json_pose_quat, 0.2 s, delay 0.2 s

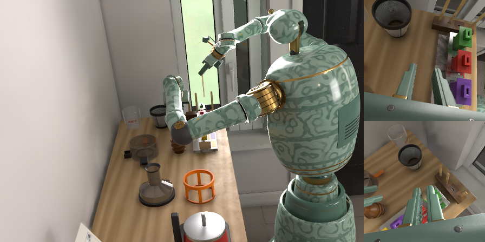R 579 39 293, 63 18 -75, 28 -96 1, 9. L 589 208 176, 41 -46 -79, -74 -67 0, 27. Base. Camera -739 1445 1040, 65 -61 -46, -72 -69 -10
{"right": {"position": [0.579, 0.039, 0.293], "rotation": [0.046, -0.927, -0.136, -0.347], "gripper": 0.009}, "left": {"position": [0.589, 0.208, 0.176], "rotation": [0.132, 0.863, -0.386, 0.299], "gripper": 0.027}, "base": [0.000, 0.000, 0.000]}

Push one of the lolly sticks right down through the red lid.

{"right": {"position": [0.544, 0.070, 0.288], "rotation": [0.096, -0.898, -0.275, -0.330], "gripper": 0.008}}
